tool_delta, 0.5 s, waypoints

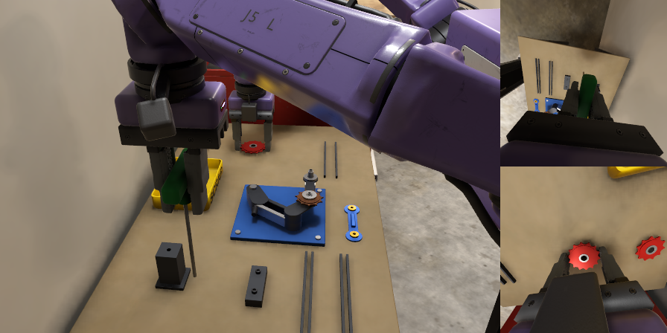R -8 494 926, 0 100 0, -99 0 15, 59. L -78 275 398, 0 100 0, -99 0 15, 21. Base. Camera 506, -2 51 86, 100 3 0

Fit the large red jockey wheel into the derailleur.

R535475468500500500490 L500500500500500500479 B500500500
